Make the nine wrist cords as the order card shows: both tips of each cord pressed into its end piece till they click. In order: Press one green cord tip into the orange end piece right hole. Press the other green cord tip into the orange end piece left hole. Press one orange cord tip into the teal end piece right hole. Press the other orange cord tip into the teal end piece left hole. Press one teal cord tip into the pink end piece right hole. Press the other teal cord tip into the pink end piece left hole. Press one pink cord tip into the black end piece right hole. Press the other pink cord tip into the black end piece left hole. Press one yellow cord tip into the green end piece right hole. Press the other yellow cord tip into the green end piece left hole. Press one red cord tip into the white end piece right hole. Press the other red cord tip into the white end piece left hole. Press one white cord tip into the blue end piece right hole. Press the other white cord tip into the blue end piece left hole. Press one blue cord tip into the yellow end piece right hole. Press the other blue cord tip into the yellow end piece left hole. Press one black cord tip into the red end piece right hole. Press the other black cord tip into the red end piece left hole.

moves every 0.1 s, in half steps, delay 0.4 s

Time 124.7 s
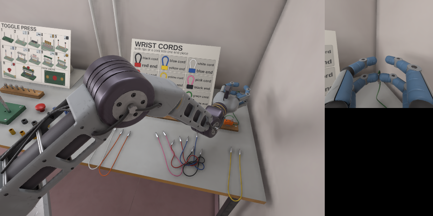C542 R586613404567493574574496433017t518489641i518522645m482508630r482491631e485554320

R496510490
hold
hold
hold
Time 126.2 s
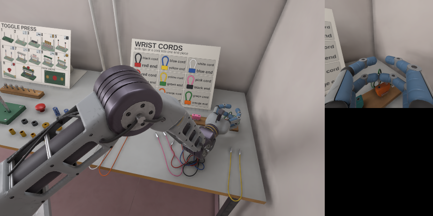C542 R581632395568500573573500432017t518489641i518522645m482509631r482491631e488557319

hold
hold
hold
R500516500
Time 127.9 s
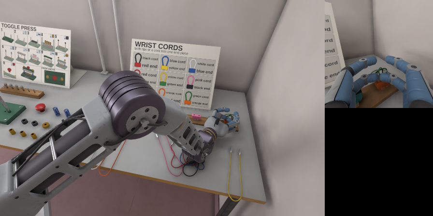C542 R581637395568500573573500432018t518488641i518523646m482509631r482490632e490561319

R487494486t500496493i500519501m500508500r500494500
R480494479t500497493i500515500m500504501
R477488473498502502500t500499495i500509499
R474484476496502503500
R464470478488500500500m500499500
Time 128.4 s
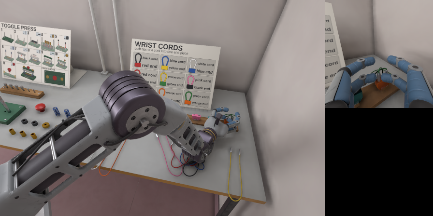C542 R580636394568500573573500432030t518484639i518530647m482514630r482486631e490560319

R452462480477500494500i500499500
R443450485457498483500
R438450496439496474500i500498499
R440448502429492467500i500497498
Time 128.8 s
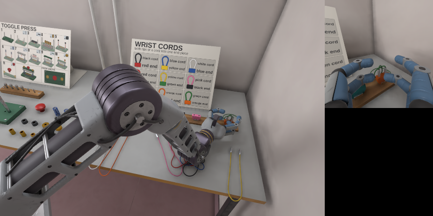C542 R576634390569501573573500431047t518482631i518545647m482518631r482482631e488555317

R438452503427486466500i500497497
R435458501427482466500i500497497
R431464502428478468500i500498496
R429474502428474470500i500498496
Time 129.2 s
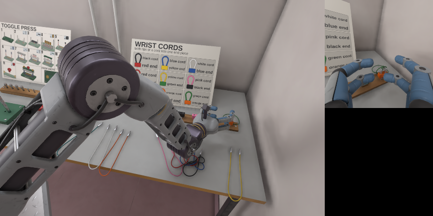C542 R565626387569514571572473436046t518482631i518544647m482517631r482482631e477539314

R429480498430472471500i500498496
R426486496431468473500i500498496
R424490497433464475500i500497496
R424496495433458477500i500497496
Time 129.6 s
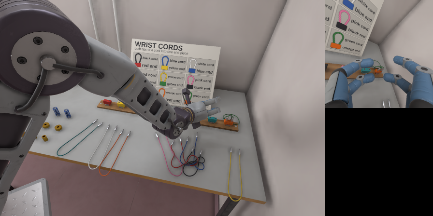C542 R552618387567533567565431468042t518482631i518540643m482517631r482482631e461525309

R426500494435454479500i500497496
R428502494439450474500i500498496
R432506495442446469500i500498496
R447506497456458477500i500498497
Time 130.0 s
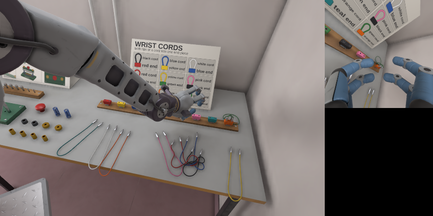C542 R537615386562551560551416519039t518482631i518537638m482517631r482482631e448516305

R465504498472476493500i500497498
R474502500484488503500
R476502502485490507500i500497499
R480502499485492505500i500497500
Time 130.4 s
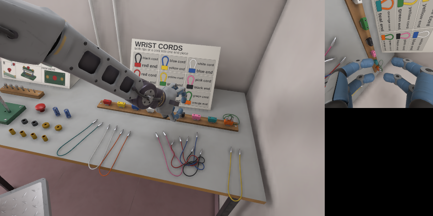C542 R522616385553565554521428566035t518482631i518534633m482517631r482482631e439512301

R481500497484494503500i500497500
R479502497484494503500i500497500
R467502498473476498500i500497500
R457506497464456494500i500497500
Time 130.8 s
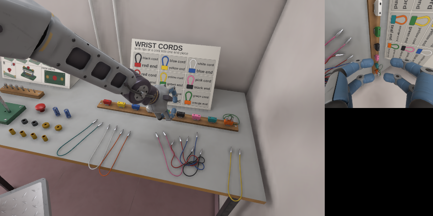C542 R515617384548572550510439579032t518482631i518531631m482517631r482482631e436511300

R447506497458442491500i500497500
R438510496454436492500i500497500
R432510493453430496500i500497500
R428510494453428500500i500496500
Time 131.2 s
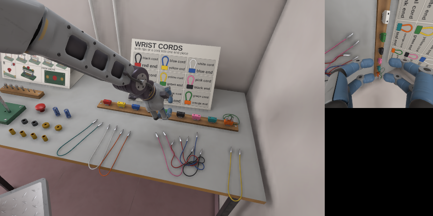C542 R511618384543579544503450587029t518482631i518528631m482517631r482482631e434510300

R428510494456426503500
R426512494459424507500i500497500
R430512494462424513500i500497500
R436512495466428514500i500497500
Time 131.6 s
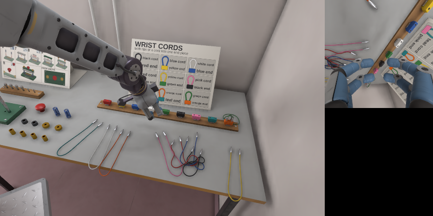C542 R498620382531589534461479590025t518482631i518524631m482517631r482482631e431509300

R447510497472438513500i500497500
R461506499482456511500
R476504500489472508500
hold
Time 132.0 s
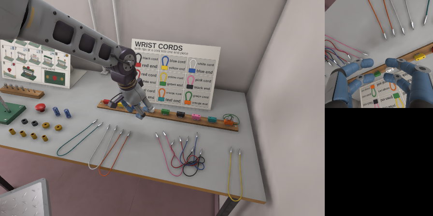C542 R483622381514598517421500561022t518482631i518520631m482517631r482482631e430510303

R498502498498496502500
hold
R500500500
hold
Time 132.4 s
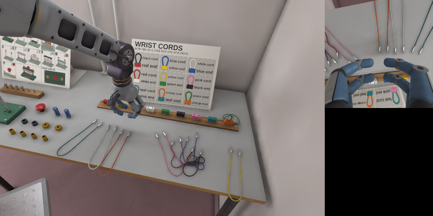C542 R474624380503600506405501531019t518482631i518518631m482517631r482482631e431512307

hold
R500502498
R499512494502498498500
R498528490506498497500
R497558480507496495500
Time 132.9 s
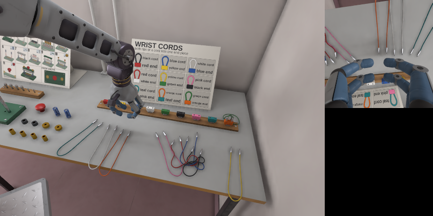C542 R474624380501600505404500530019t518482631i518518631m482517631r482482631e431512308

R495582472507496495500
R493598471502498498500
R494596477496500503500
R498574486493500505500
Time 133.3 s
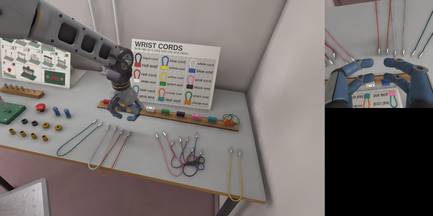C542 R473627378503600507404501529019t518482631i518518631m482517631r482482631e431512307

R499548494
R500532500496500503500
R500528500
R500520502
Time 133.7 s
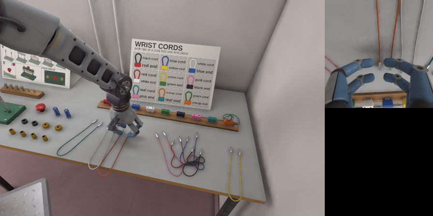C542 R472646373503600507404501527019t518482631i518518631m482517631r482482631e435515313

R502512500
R506506499
R513502496
R515502495
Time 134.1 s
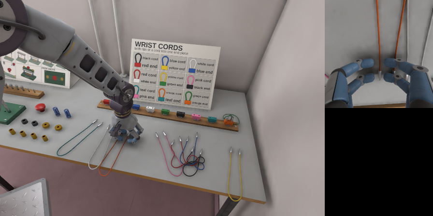C542 R472653373501600505404500527019t518482631i518518631m482517631r482482631e439518318

R517502495
R515502495
R515502495
R510502498
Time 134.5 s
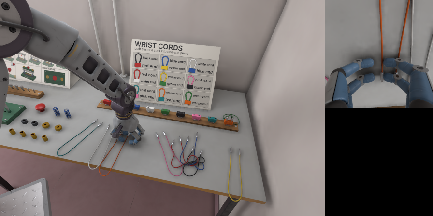C542 R474654372501600505404500527019t518482631i518518631m482517631r482482631e440519319

hold
R496500501
R490500502
R490504502
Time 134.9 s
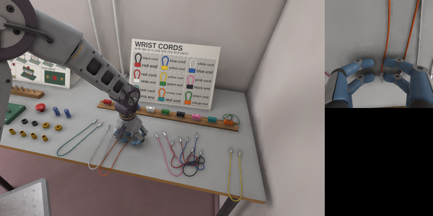C542 R477654372501600505404500527018t518483630i518517630m482517631r482482631e442520318

R496506501
hold
R500506500t500500501
hold
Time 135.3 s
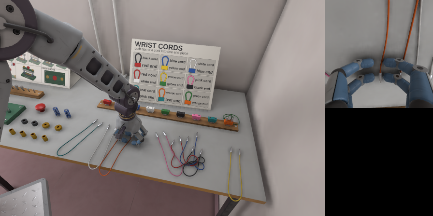C542 R476654372501600505404500527018t518483630i518517630m482517631r482482631e441520318

hold
Ri500500501
hold
Rt500502501i500498501m500498500r500503500
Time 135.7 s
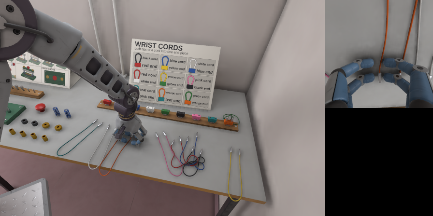C542 R476655372501600505404500527018t518483630i518517630m482517631r482482631e441520319

Rt500504501i500496501m500495500r500505500
Rr500505500
Rt500503501i500496501m500495500r500505500
Rt500503501i500496501m500495500r500505500
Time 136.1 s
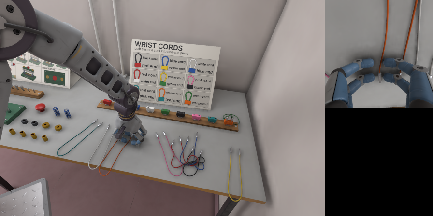C542 R476655372501600504404500527018t518483630i518517630m482517631r482482631e441520319

Ri500496501m500495500r500505500
Rt500503501i500496501m500495500r500505500
Rt500503501i500496501m500500499r500501500
Rt500503500i500496500m500500499r500500499
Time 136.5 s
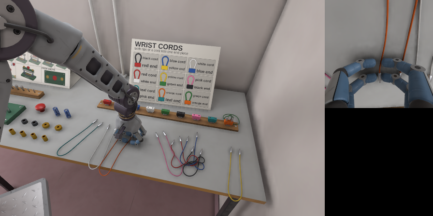C542 R476655372501600505404500527010t518487630i518513630m482512631r482488631e441520319

Rt500504500i500495500
Ri500496500
Rt500503501i500496501
Rt500504501i500496501
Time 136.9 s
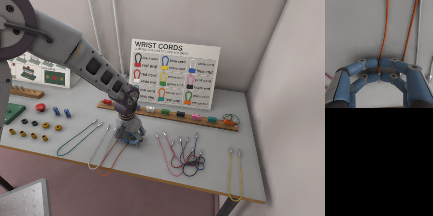C542 R476655372501600505404500527001t518491630i518508630m482510631r482490631e441520319

Rt500501500i500498500
Rt500501498i500497498m500496498r500504498
Rt500503497i500493496m500493497r500507497
R498506500i500494497m500494497r500506497
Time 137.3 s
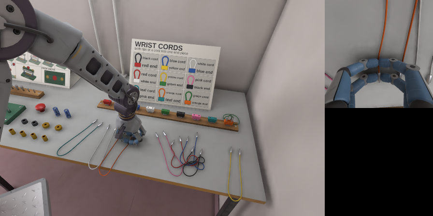C542 R476654372501600505404500527000t518493631i518506631m482510630r482490631e441520319

R500500500i500494497r500506497
R500494500t500504498i500493497m500494497
R500490500
R498488500
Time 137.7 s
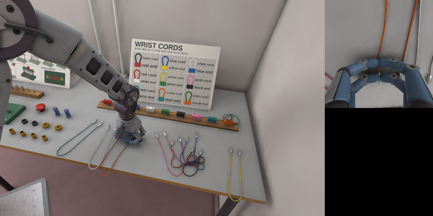C542 R476655372501600505404500527000t518493630i518506630m482509630r482491630e441520319

R500492500
hold
hold
hold
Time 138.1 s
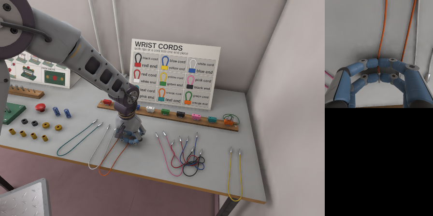C542 R476653372501600505404500527000t518492631i518505631m482509630r482491630e441519318

R500492500t500506496i500491494m500491495r500509495
R500482500t500509494i500487491m500487492r500513492
R500474500r500514492
R500472500t500510493i500486490m500486491r500515491
R500468500i500485490m500485491
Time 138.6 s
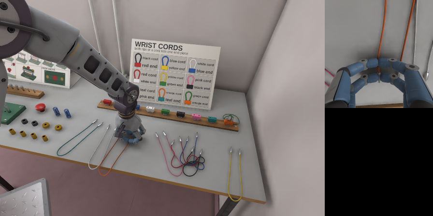C542 R476653372501600505404500527000t518492631i518505631m482509630r482491630e440519318

R500466500t500511493i500484489m500484490r500516490
R500466500t500511492r500517489
R500466502t500512492i500483488m500483489
R500466500t500512491i500482487m500482488r500518488
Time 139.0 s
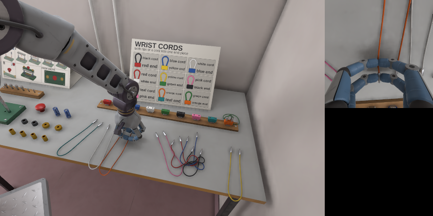C542 R476648372501600505404500527000t518493631i518505630m482509630r482491630e439517315

R500466500t500513491i500481486m500481487r500519487
R500466500m500480487r500520487
R500468502t500514490i500480485m500480486r500520486
R500470500i500479484m500479485r500521485
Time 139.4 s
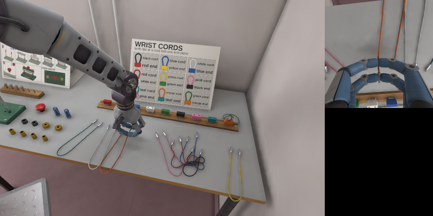C542 R476641372501600505404500527000t518493631i518505630m482509630r482491630e436515311

R500474500t500515489i500478483m500478484r500522484
R500476500r500523484
R500478500t500516488i500477482m500477483r500523483
R500484500i500476481m500476482r500524482
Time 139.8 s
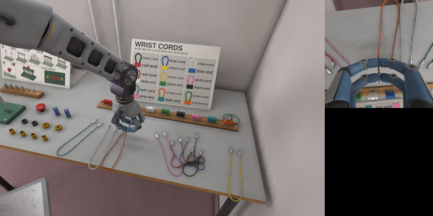C542 R476634372501600505404500527000t518493631i518505630m482509630r482491630e434513308

R500490500t500516487i500476480r500525481
R500494500t500517487i500475480m500475481
Rt500517486i500474479m500474480r500526480
Rt500518485i500474478m500473479r500526479
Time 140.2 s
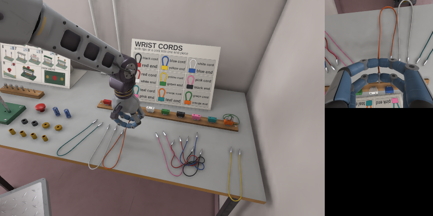C542 R476629372501600505404500527000t518494631i518505631m482509630r482491631e432511306

Ri500473477r500527478
Rt500519484i500473476m500472477r500528477
Rt500508507i500503506m500472478
Rt500496509i500508507
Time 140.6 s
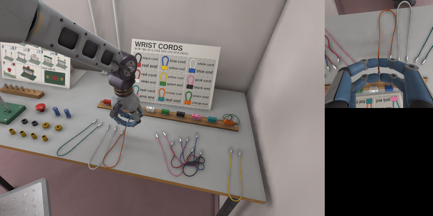C542 R476628372501600505404500527000t518494631i518505631m482509630r482491631e432511305

Ri500509507
Rt500492504i500509505
Ri500507505
Ri500506504
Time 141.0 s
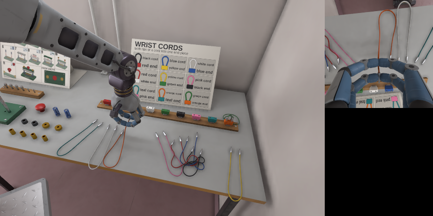C542 R476628372501600505404500527000t518495633i518506632m482509630r482491631e432511305

Ri500505504
hold
hold
hold
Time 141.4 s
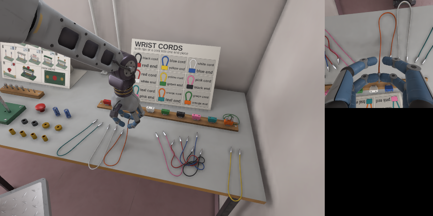C542 R476628372501600505404500527011t518489641i518516641m482509631r482491631e432511305

hold
hold
R490474490507508495500
R480444477516522489500
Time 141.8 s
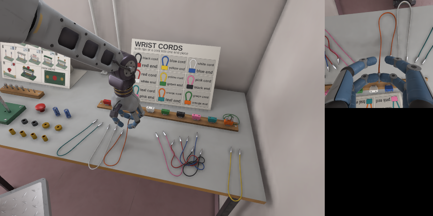C542 R476628372501600505404500527016t518489641i518521645m482509631r482491631e432511305

R465412461532544484500
R459400452544562484500
R456384445556568486500
R464380445561564490500
R472374456568562494500
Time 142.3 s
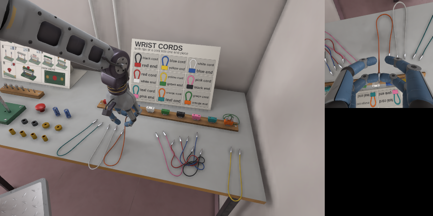C542 R474621369507599512407502537016t518489641i518521645m482509631r482491631e427508298

R481372475573562500500
R490378502577556509500
R497388529576548517500
R499410543568540527500
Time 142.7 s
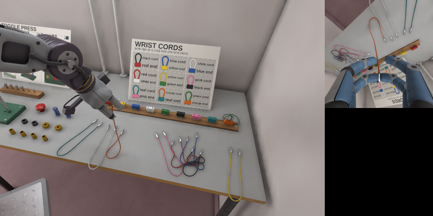C542 R466597359528587542432487572016t518489641i518521645m482509631r482491631e405503265

R500434545558534533500
R501450542552530534500
R499454543551522528500
R498454547554512517500
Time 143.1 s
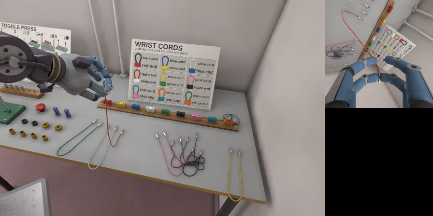C542 R465572362543560568464443574016t518489641i518521645m482509631r482491631e390509243

R501458540554512521500
R501462532551516540500
R500462522550518556500
R501462516553516558500
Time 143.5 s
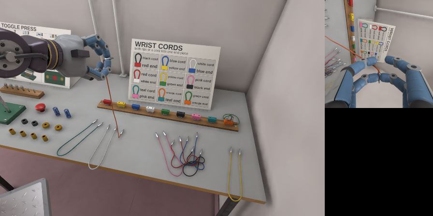C542 R465561370545542579492414551016t518489641i518521645m482509631r482491631e391509242

R502460510556512553500
R509460503558512553500
R519462493560512555500
R533470482560512557500
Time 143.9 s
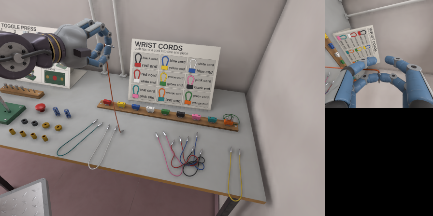C542 R465552377545525586522404516016t518489641i518521645m482509631r482491631e393508244

R545478476560512557500
R558484470560512557500
R569488466560512557500
R584494457555512551500
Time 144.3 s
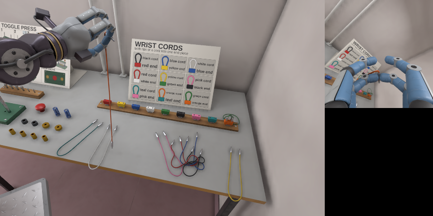C542 R468543377546506589556421476016t518489641i518521645m482509631r482491631e393508245

R595500451548514544500
R608500445536520532500
R618500441524524520500
R633500433512530510500
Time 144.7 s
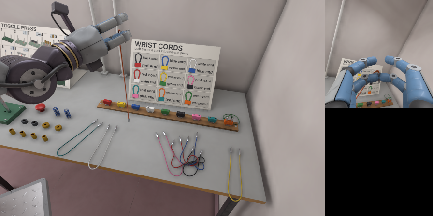C542 R480540370553490584577464447016t518489641i518521645m482509631r482491630e392506250

R644500427505532503500
R642500427500532500500
R633500433500530500500
R617500439500526500500
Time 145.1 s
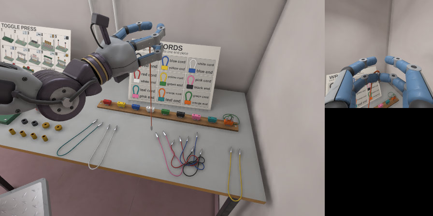C542 R502540359566484573574494433016t518489641i518521645m482509631r482491630e395504260

R606500445500522500500
R593500454500518498500
R582500460500516498500
R567500466500514500500
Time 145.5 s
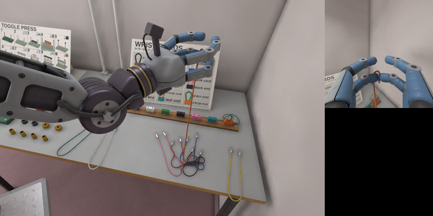C542 R530540344579484558559495419016t518489641i518521645m482509631r482491630e406503270

R554498472500510500500
R541500479500508500500
R532502484
R517498491
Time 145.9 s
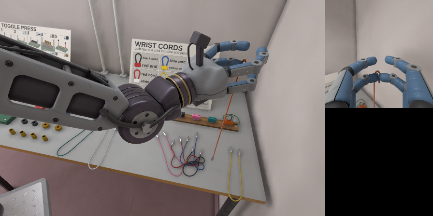C542 R549540334585483549549495413016t518489641i518521645m482509631r482491630e417503275

R508500497500502500500
hold
hold
hold
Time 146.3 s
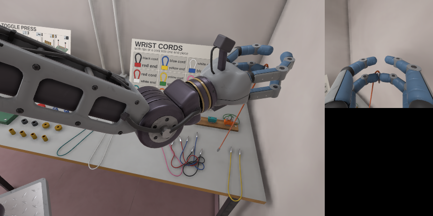C542 R557540330588483545545495411016t518489641i518521645m482509631r482491630e423504276

hold
R500502500
R501512504
R501528508498498502500
